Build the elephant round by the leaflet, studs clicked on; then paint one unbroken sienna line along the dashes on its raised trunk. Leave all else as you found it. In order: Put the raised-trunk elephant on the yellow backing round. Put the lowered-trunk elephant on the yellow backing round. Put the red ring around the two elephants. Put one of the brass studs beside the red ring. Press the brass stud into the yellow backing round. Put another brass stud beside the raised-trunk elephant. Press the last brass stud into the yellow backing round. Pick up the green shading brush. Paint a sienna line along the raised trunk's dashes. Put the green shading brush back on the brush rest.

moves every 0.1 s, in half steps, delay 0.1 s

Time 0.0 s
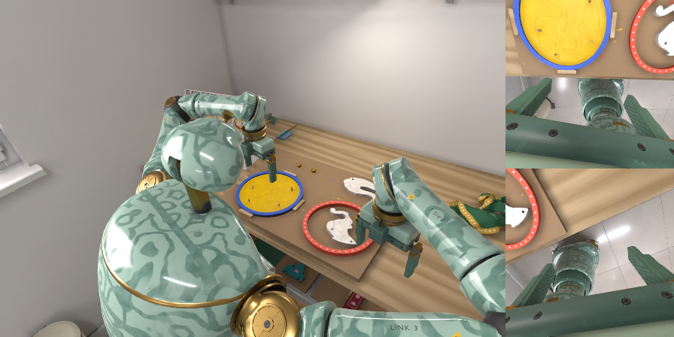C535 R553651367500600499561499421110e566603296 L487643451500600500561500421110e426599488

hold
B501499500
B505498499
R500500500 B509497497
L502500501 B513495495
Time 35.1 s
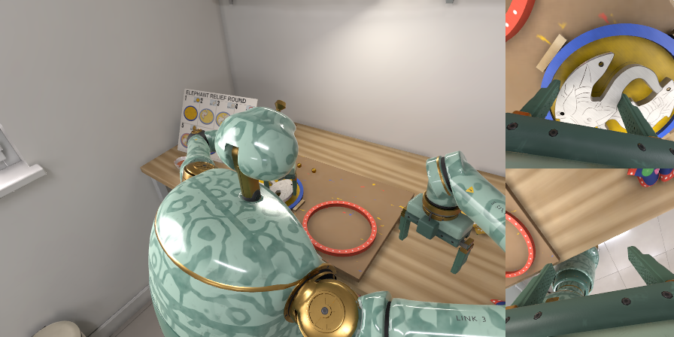C535 R577651367500600499557499418110e587603296 L501686473499600500402499520086e433636497

L500508500
L500508500
L500510500
L500510500
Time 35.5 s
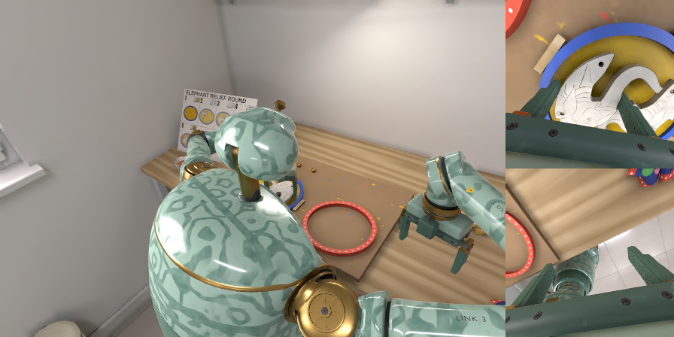C535 R577651367500600499557499418110e587603296 L501689473499600500402499520086e433637496

L500508500
L500504500
hold
hold
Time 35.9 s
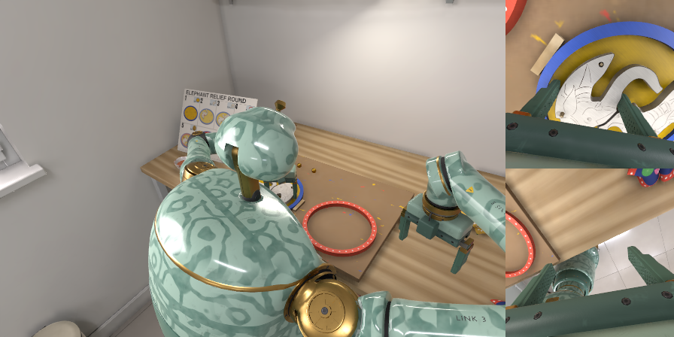C535 R577651367500600499557499418110e587603296 L501690473499600500402499521086e433638496

L500500500500500500510
L500500500500500500506
hold
hold
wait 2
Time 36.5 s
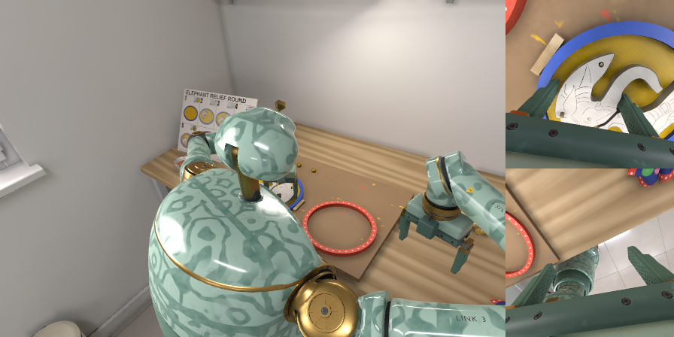C535 R577651367500600499557499418110e587603296 L501690473499600500402499521092e433638496

L498496499
L498482499
L498464499
L508452493501506498500
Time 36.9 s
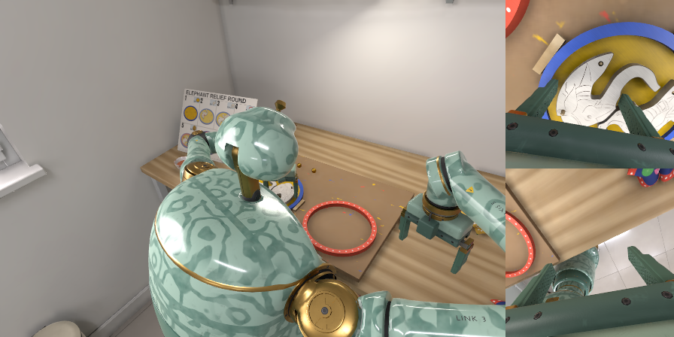C535 R577651367500600499557499418110e587603296 L501686473499600500402499521092e433636497

L520448485500516500484
L542456469500532500500
L563470455500546500475
L578480447500556500500e609516497
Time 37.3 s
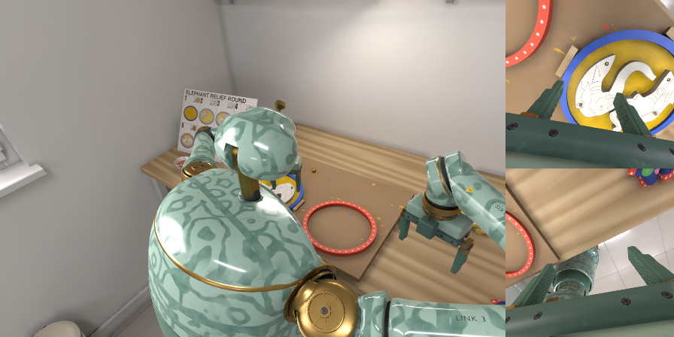C535 R577651367500600499557499418110e587603296 L512677466499600500411499546063e446635498

L580482444500560500487e614518488
L575484447500554497500
L563486455500546497500
L543490468500532497500
